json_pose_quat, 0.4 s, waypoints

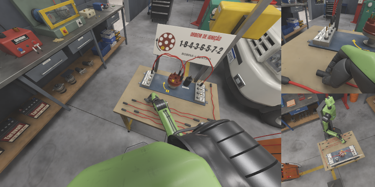R 476 -203 16, 31 36 -88, 76 -65 0, 4, tips 15 34 124, 15 62 125, 7 44 74, -10 40 66. Base. Head -18 56. Camera 118 -22 698, 53 -17 -83, -31 -95 0
{"arm": {"position": [0.476, -0.203, 0.016], "rotation": [0.103, -0.879, -0.408, -0.225], "gripper": 0.004, "thumb": [0.015, 0.034, 0.124], "index": [0.015, 0.062, 0.125], "middle": [0.007, 0.044, 0.074], "ring": [-0.010, 0.040, 0.066]}, "base": [0.000, 0.000, 0.000], "head": [-0.315, 0.977]}

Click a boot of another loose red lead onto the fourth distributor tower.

{"arm": {"gripper": 0.000, "thumb": [0.018, 0.056, 0.116], "index": [0.020, 0.041, 0.117], "middle": [0.007, 0.044, 0.071], "ring": [-0.010, 0.040, 0.063]}}
